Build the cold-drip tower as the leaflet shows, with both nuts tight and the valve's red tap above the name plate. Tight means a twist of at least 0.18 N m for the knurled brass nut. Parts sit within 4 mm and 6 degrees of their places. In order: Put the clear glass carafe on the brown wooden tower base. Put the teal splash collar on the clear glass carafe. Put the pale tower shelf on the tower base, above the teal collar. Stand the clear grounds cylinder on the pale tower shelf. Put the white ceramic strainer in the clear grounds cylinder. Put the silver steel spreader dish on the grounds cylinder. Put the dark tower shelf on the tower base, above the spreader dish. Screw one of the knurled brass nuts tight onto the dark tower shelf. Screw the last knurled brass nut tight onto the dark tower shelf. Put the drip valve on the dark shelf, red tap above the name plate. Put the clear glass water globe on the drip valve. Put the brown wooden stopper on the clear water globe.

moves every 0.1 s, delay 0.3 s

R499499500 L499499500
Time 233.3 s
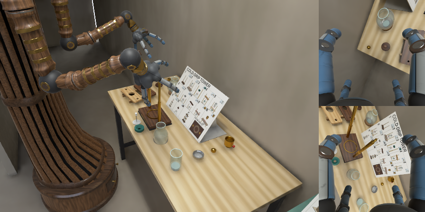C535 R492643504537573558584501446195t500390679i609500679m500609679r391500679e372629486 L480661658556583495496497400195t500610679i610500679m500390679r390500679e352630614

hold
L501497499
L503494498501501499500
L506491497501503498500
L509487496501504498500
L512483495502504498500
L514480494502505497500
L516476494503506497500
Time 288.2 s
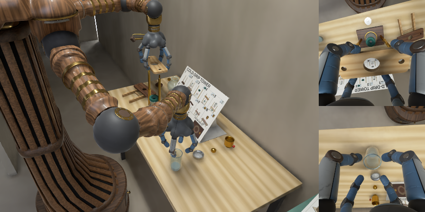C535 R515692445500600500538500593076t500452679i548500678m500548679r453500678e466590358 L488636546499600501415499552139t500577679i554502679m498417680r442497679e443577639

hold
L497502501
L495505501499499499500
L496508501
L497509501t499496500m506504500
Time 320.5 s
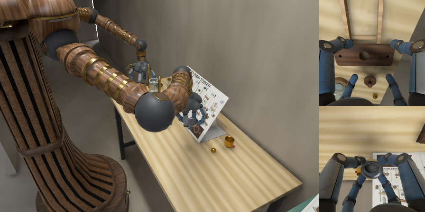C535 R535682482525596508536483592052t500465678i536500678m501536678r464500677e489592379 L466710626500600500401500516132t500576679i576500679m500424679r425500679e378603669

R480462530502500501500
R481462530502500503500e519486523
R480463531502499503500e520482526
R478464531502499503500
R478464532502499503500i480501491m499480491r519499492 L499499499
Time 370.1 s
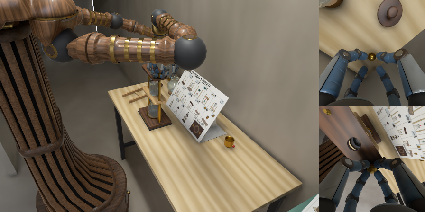C535 R495641528500600500556500417023t500478678i521500678m500521678r478500678e515570426 L517716669500600500408500461041t500530679i530500679m500470679r470500679e421607651

R499499499500454500500t500497501i503500501m500504501r497500501 Le505501496
R499499500500454500500t500497501i503500501m500504501r497500501
R499499499500454500500i503500501r497500502
R499501498500454500500t500498501i503500501m500503501
R500499499500455500500r498500501e501504500
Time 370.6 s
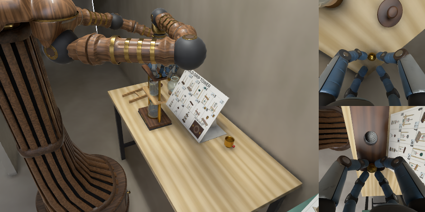C535 R495640528500600500595500468030t500475678i525500677m500525678r475500677e515570426 L517716669500600500408500461041t500530679i530500679m500470679r470500679e420608651

R499499499500455500500 Le504503495
R499500499500454500500e501502501
R499500499500454500500
R500498500500455500500e501501501
R499500499500455500500
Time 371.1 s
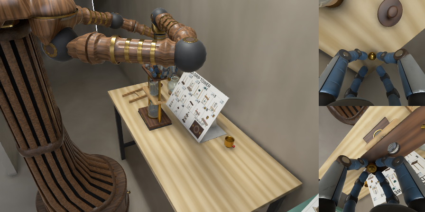C535 R495640528500600500585500552036t500472679i527500678m500528679r472500679e516572426 L517717669500600500408500461041t500530679i530500679m500470679r470500679e421607651

R499499499500454500500e501502501
R499500499500454500500
R499500499500454500500e501503501
R499499499501454500500
R499499499501455500500e500501501
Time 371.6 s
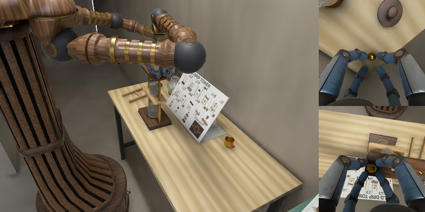C535 R495640528500600500514500599036t500472679i528500678m500528679r472500679e516573426 L517716669500600500408500461041t500530679i530500679m500470679r470500679e421607651

R499499499500455499500
R499499499500454499500
R499500499500454500500e501501502
R499500499500455500500
R499499499500455500500
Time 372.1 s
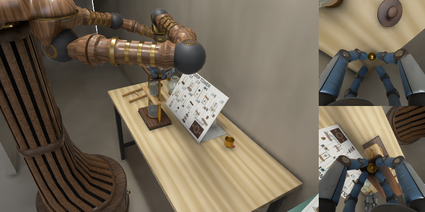C535 R495640528500600500433500574036t500472679i528500678m500528679r472500679e515573425 L517716669500600500408500461041t500530679i530500679m500470679r470500679e421607651

R499499499500454500500e501502502
R499500499500454500500
R499500499500454500500e501501501
R499499499500454500500
R499499499500455500500
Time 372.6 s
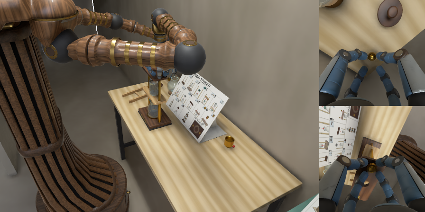C535 R495640528499600500400499495036t500472679i528500678m500528679r472500679e516574426 L517716669500600500408500461041t500530679i530500679m500470679r470500679e421607651

R499500499501455500500e500501499
R500500498501454500500
R499499498500454499500
R499499499500455499500e501502502
R499499499500458500500
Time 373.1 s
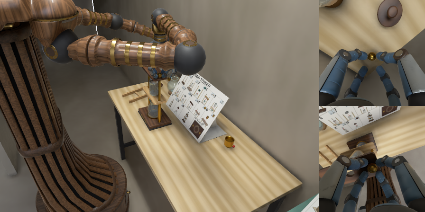C535 R495640528499600500440499420036t500472679i528500678m500528679r472500679e516574426 L517716669500600500408500461041t500530679i530500679m500470679r470500679e420608651

R499500499500474500500
R499500499500491500500
hold
hold
Rt500503500i498500500m500497500r502500500
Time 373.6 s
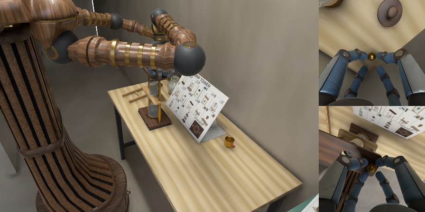C535 R495640528500600499504499400036t500472679i528500678m500528679r472500679e516575426 L517716669500600500408500461041t500530679i530500679m500470679r470500679e420608652

R499500500t500505500i496500500m500495500r504500500
Rt500505500
R499500499500503500500t500505500i496500500m500495500r505500500
R499500499500520500500i496500500m500496500r505500500
R499499499501537500500t500502499i498500499m500497499r502500499e500500499
R500499499501544500500t500505497i493500496m500492496r507500496
R499499499500546500500t500508496i488500494m499487493r511500494
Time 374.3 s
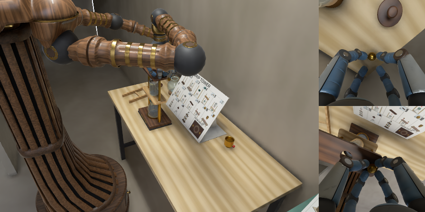C535 R495641528500600499502499400026t500478679i524500678m500523679r476500679e516576426 L517716669500600500408500461041t500530679i530500679m500470679r470500679e420608651

R499499499500546500500t500509495i487500493m499486492r513500493e500499502
R499499499500546500500i488501494m499486493r512500494
R499499499500546500500
R499499499500546500500t500508496e500497501
R498499499500546500500
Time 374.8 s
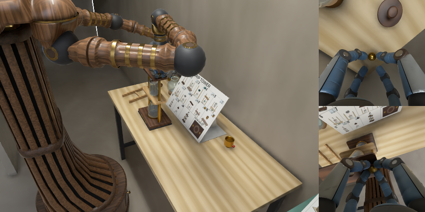C535 R495641528500600500429500429021t500481678i520500677m501521678r480500677e516575426 L517716669500600500408500461041t500530679i530500679m500470679r470500679e420608652

R498499499500546500500
R499499500500545500500e501501502
R499499500500545500500
R499499500500546500500e501499501
R499499500500546500500
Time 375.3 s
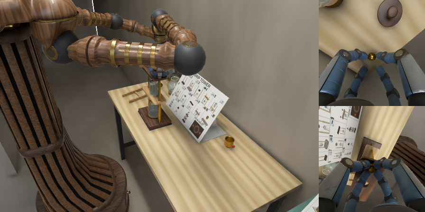C535 R495641528500600500401500510020t500480678i520500677m501520678r480499677e516575426 L517716669500600500408500461041t500530679i530500679m500470679r470500679e420608651

R499499500500546500500e500497501 Le506502496
R499499500501546500500
R499499500501546500500e500500499
R499499500500546500500
R499499500500545500500t500509495i489500494e500497502
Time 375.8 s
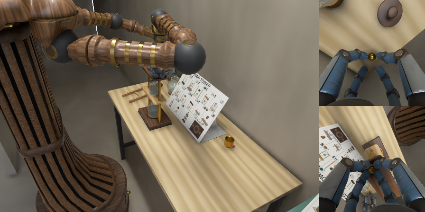C535 R495641528500600500444500583020t500480678i520500677m501520678r480499677e516573426 L517716669500600500408500461041t500530679i530500679m500470679r470500679e421608651

R499499500500545500500 Le504504496
R499498500500546500500
R499499500501546500500
R499499499501546500500
R499499500501546500500i490500495m500488493
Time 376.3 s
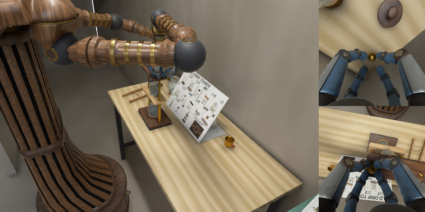C535 R495641528500600500528500596020t500480678i520499677m500520678r480499677e515571426 L517717669500600500408500461041t500530679i530500679m500470679r470500679e420609652

R499499500500546500500e500497502
R499499500500546500500
R499498500500546500500
R499499499501545500500
R499499499501545500500e500498500
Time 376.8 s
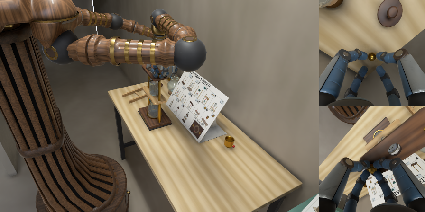C535 R495641528500600500592500539020t500480678i520499677m500520678r480499677e515570426 L517716669500600500408500461041t500530679i530500679m500470679r470500679e420608652

R499499500500546500500
R499499500500546500500e500495503
R499498499500546499500
R499499499500535499500
R499499499501516500500
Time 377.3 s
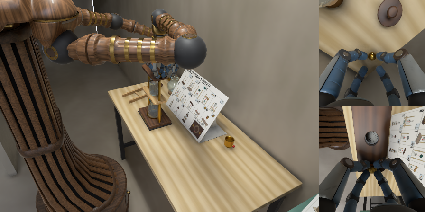C535 R495641528500600499589500454020t500481678i520499677m500520678r480500677e515569426 L517716669500600500408500461041t500530679i530500679m500470679r470500679e420608651

R499498499501504500500
hold
hold
hold
hold
